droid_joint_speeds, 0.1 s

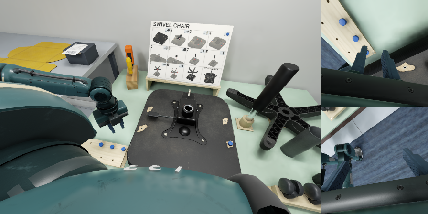R joints 86 105 -81 130 -86 93 -154, 267 -422 251, -1 0 -100, 0 -100 0, 110. L joints 40 93 -68 134 71 -68 -70, 266 358 112, 0 0 -100, 91 -42 0, 30. Torso joints 260. Base. Head 32 48. Camera 96 41 586, 57 35 -74, 52 -85 0

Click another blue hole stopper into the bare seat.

[0.00, 0.00, 0.00, 0.00, 0.00, 0.00, 0.00, 0.00, -0.10, 0.42, -0.71, -0.15, -0.29, 0.85, -0.31, 0.73, 0.001, 0.000, 0.000, 0.00, 0.00, 0.00]
